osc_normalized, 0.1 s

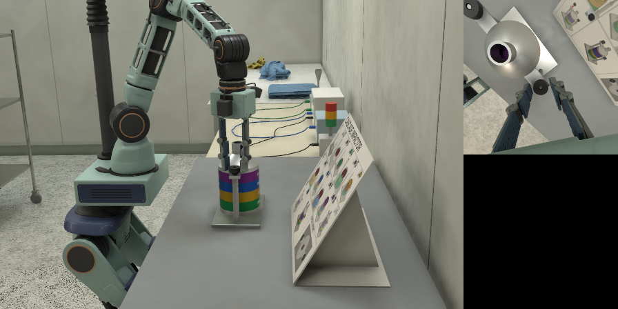R 362 -250 1028, -1 0 -100, 91 -41 0, 40. Base. Camera 501 -1590 1442, -10 95 -28, 99 10 -4

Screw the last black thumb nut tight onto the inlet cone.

[0.000, 0.000, 0.000, 0.001, 0.000, -0.007, 0.64, 0.000, 0.000, 0.000]
